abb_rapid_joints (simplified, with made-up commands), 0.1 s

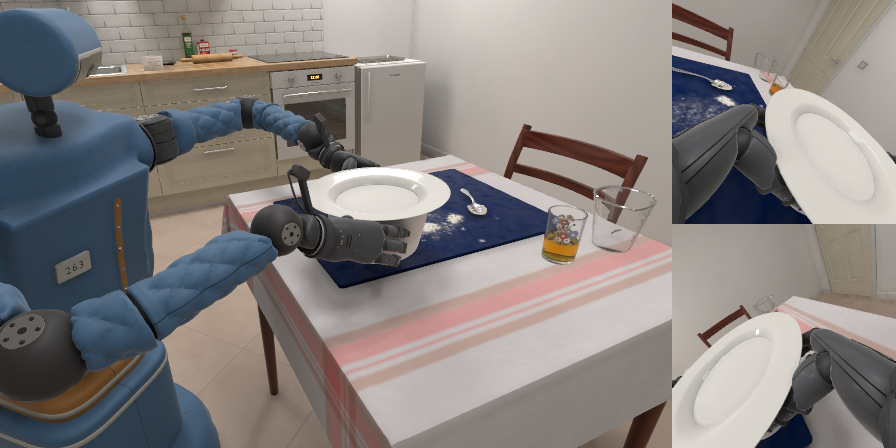R joints 96 13 -75 81 -114 37 -90, 681 147 121, -15 88 -46, 99 10 -12, 96, tips 12 -7 123, 30 111 122, 6 102 125, -17 99 121. L joints 113 84 -98 119 63 -25 107, 632 307 120, 37 -81 -45, -88 -47 12, 96, tips 15 10 122, 30 -110 122, 6 -101 124, -17 -99 121. Torso joints 134. Camera 874 -521 481, -32 84 -44, 94 34 -2
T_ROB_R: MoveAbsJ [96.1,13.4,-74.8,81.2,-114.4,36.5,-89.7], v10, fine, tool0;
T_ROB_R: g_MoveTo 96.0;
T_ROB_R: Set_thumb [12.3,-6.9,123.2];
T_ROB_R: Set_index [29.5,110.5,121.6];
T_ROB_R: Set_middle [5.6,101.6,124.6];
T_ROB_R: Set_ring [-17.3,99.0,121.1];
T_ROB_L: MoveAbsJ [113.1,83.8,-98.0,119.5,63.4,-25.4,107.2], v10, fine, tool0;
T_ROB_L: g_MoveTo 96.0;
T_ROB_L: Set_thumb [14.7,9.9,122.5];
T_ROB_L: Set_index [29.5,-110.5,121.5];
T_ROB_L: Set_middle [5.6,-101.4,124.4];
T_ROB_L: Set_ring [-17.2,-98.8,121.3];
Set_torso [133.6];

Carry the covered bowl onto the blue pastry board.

T_ROB_R: MoveAbsJ [96.4,7.6,-75.5,80.0,-116.3,36.6,-88.0], v400, fine, tool0;
T_ROB_R: g_MoveTo 81.5;
T_ROB_R: Set_thumb [16.4,-4.2,124.3];
T_ROB_R: Set_index [28.9,102.7,124.7];
T_ROB_R: Set_middle [5.6,101.4,124.6];
T_ROB_R: Set_ring [-17.6,98.8,121.1];
T_ROB_L: MoveAbsJ [113.0,91.0,-97.3,122.5,71.4,-24.5,97.3], v300, fine, tool0;
T_ROB_L: g_MoveTo 85.6;
T_ROB_L: Set_thumb [17.1,10.5,122.7];
T_ROB_L: Set_index [28.6,-105.6,123.5];
T_ROB_L: Set_middle [5.6,-102.0,124.4];
T_ROB_L: Set_ring [-17.7,-99.1,121.3];
